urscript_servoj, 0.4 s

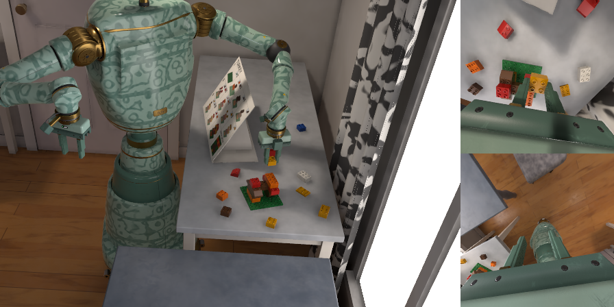R joints -9 77 22 133 133 -131 -41, 303 -400 310, 0 0 -100, -81 -59 0, 45. L joints 76 45 -95 87 101 -85 46, 491 271 125, 0 1 -100, 39 92 1, 30. Torso joints 377. Base. Camera 1537 -829 1265, -61 52 -60, 61 79 7
servoj([-0.1622, 1.3422, 0.3850, 2.3133, 2.3198, -2.2832, -0.7118]) # right
rq_move(150) # right
servoj([1.3215, 0.7828, -1.6560, 1.5186, 1.7589, -1.4766, 0.8114]) # left
rq_move(184) # left
set_torso([0.377])
set_base([0.000, 0.000, 0.0000])

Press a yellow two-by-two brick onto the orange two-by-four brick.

servoj([-0.1634, 1.3410, 0.3872, 2.3136, 2.3206, -2.2843, -0.7117]) # right
servoj([1.2644, 0.7089, -1.6597, 1.4343, 1.7077, -1.4184, 0.8337]) # left
rq_move(207) # left
set_base([0.000, 0.000, 0.0002])
